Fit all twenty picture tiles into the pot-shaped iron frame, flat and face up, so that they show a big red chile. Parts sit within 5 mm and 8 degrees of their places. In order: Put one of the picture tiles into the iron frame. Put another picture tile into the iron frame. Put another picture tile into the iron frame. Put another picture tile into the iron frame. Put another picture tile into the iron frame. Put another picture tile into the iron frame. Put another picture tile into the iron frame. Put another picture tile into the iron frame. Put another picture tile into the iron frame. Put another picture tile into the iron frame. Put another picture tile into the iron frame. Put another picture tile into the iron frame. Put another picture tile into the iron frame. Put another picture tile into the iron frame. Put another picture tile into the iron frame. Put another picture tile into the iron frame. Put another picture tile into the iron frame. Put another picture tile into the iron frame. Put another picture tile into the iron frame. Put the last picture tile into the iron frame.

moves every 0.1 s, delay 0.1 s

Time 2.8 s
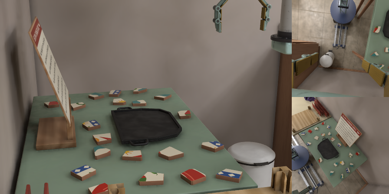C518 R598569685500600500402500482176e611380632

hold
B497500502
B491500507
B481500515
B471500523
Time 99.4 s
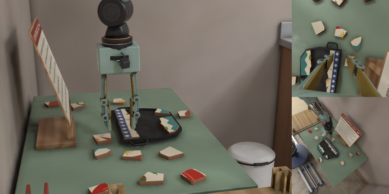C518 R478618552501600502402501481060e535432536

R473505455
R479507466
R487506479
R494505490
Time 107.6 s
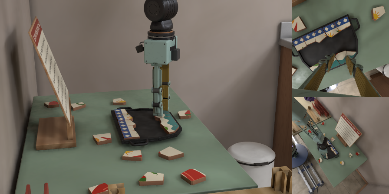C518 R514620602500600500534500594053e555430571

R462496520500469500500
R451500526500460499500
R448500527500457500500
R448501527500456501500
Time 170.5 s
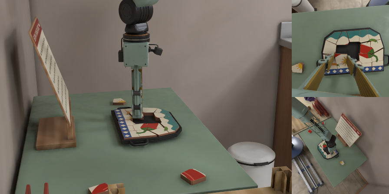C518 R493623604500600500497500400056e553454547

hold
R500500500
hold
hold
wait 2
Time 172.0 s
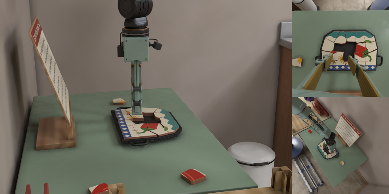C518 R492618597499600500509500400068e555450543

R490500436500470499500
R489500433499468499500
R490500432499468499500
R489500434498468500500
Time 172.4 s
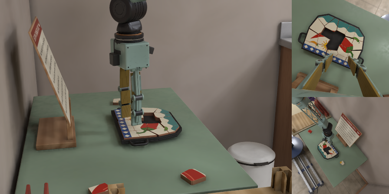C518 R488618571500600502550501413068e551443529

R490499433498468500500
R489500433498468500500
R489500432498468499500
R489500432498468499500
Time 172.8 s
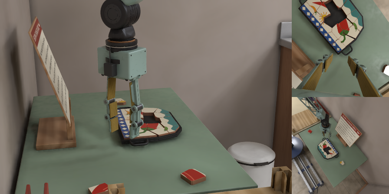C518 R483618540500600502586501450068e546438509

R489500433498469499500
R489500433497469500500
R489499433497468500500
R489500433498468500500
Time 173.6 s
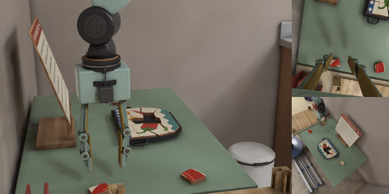C518 R475619488500600502594500533068e539435477

R495507476497489500500
R498505489498495500500
R499503496
R500501500
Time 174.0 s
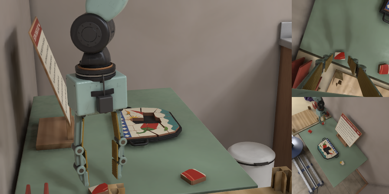C518 R474621481500600501590499544068e537437473

hold
hold
hold
hold
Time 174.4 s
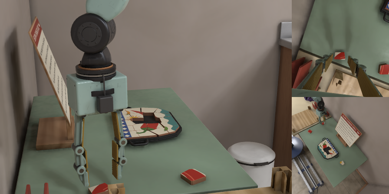C518 R474621481500600500590500543068e537437474

R500502500
R500505499
R500510499
R500513500
R500514500
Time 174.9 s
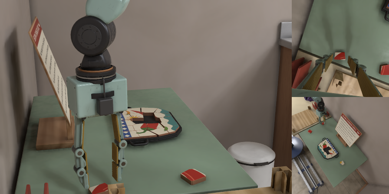C518 R474623481500600500590500543068e535438474

R500511500
R500506500
R500503500
hold
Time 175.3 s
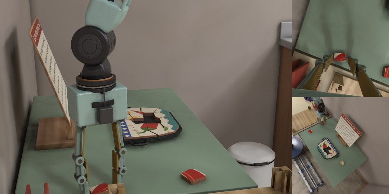C518 R474627481500600500590500543068e532441474

hold
R500500500500500500483
hold
hold
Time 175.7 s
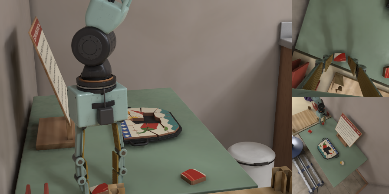C518 R474628481500600500590500543061e532441474

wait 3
R500500500500500500496
hold
hold
R500494500
R500487501
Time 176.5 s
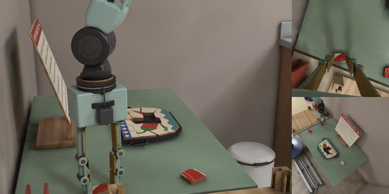C518 R474627481500600500590500543054e533440474

R501476503500501500500
R502472508500504500500
R506476524500512499500
R510486542500520499500
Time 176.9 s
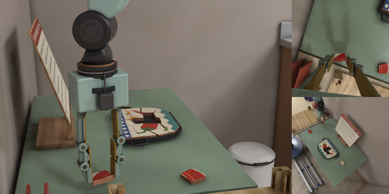C518 R474618483499600500592501539054e538436474

R513496557499527499500
R515499564500530500500
R516500566501531500500
R516500566502531499500
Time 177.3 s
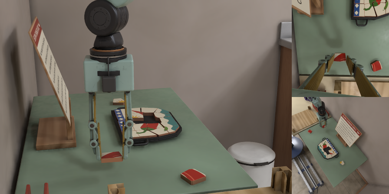C518 R480616507500600498600500502054e543434488

R516500567502531499500
R516500567502531499500
R516500567503531499500
R516501567503532499500
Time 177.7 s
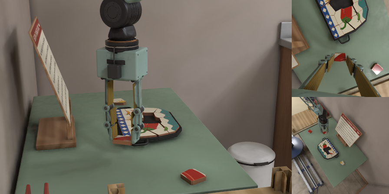C518 R486616534499600498591499458054e548435505

R516501567503532499500
R516500567502531499500
R516500567502531499500
R516500567502531499500
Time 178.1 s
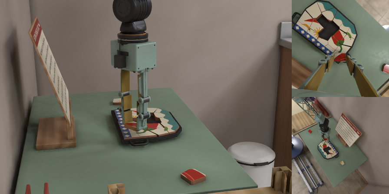C518 R494616564500600498559498419054e554439525

R516501566503532499500
R515502565503531499500
R514504560503528499500
R512507552503524500500
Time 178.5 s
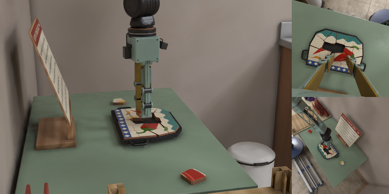C518 R499616588500600498524498403054e557442536

R508508538503518500500
R505508523503511500500
R502506511
R500503503502501500500
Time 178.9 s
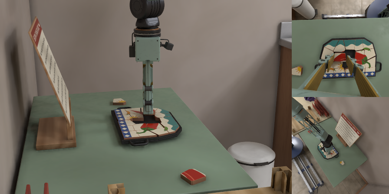C518 R503619602500600499501499400054e560448546

R499502500
hold
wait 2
R500501500
R500502500
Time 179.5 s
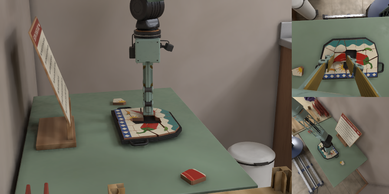C518 R503620602500600500501500400054e559448546

R500504500
R500505500
R500506500
R500506500
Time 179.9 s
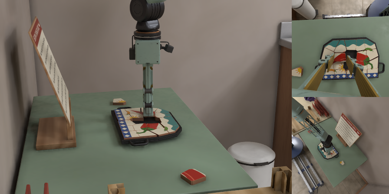C518 R503621602500600500501500400054e559449546

R500504501
R500503503
hold
R501501502
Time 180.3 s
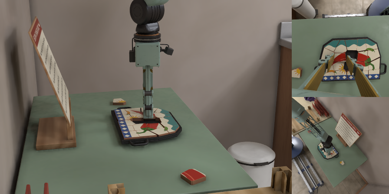C518 R503623603500600500501500400054e558450547

hold
hold
hold
R500500500500500500510
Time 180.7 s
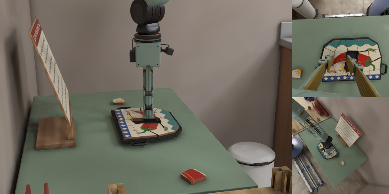C518 R503623603500600500501500400054e558450548

R500500500500500500506
hold
hold
hold
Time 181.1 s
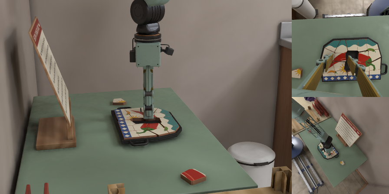C518 R503623603500600500501500400061e558450548

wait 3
R500496500
R500491500500499500504
R498487502500497500500
R495487507500493500500
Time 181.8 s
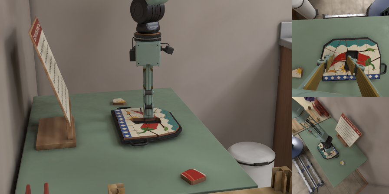C518 R503621603500600500502500400063e559449547

R488491522500481499500
R480496537500468499500
R475501546499461500500
R474502547500460500500
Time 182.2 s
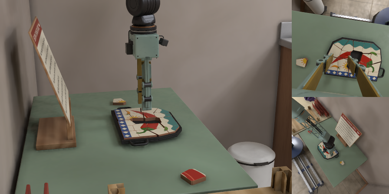C518 R498617611500600500527500404065e558452549

R475501547501460501500
R474502546501459501500
R475501547501459502500
R473503548501459502500
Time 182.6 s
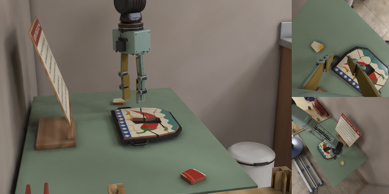C518 R488618630502600498575498434065e553466560

R474504548502460502500
R477506543502464502500
R482507533502472502500
R488507521502482502500
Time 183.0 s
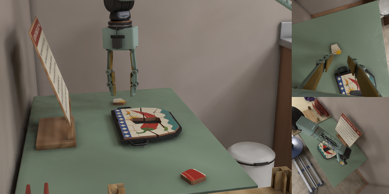C518 R477619650502600498599498490065e547489572

R493507511502491502500
hold
hold
hold
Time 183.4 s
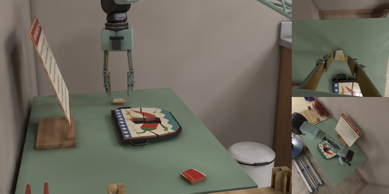C518 R474621654500600499600500502065e546492573

R500501500501500500500
hold
hold
hold
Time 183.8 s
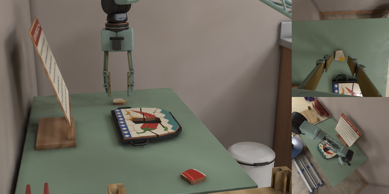C518 R474621654500600500600500502065e546491573

R500502500
R500505500500499500500
R500509500
R500513500
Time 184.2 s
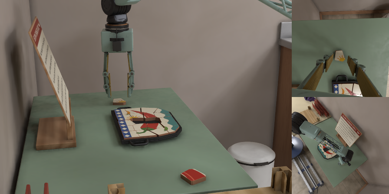C518 R474622654500600500600500502065e546492573

R500513500
R500511500
R500506500
hold
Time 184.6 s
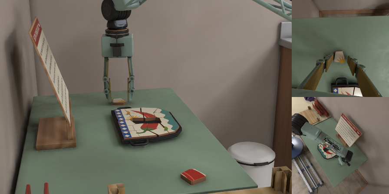C518 R474627654500600500600500503065e545494574

R500501500
R500500500500500500483
hold
hold
